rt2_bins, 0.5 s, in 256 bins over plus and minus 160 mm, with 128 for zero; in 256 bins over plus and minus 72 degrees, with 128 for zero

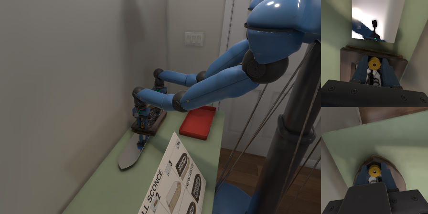R 633 -311 57, 0 0 -100, -100 -4 0, 31. L 627 -17 58, 0 0 -100, 100 3 0, 31. Base. Camera 145 800 766, 34 -78 -53, -92 -38 -4

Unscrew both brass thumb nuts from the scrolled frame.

0 128 128 128 128 128 47 200 128 128 128 128 128 47 198 128 128 128
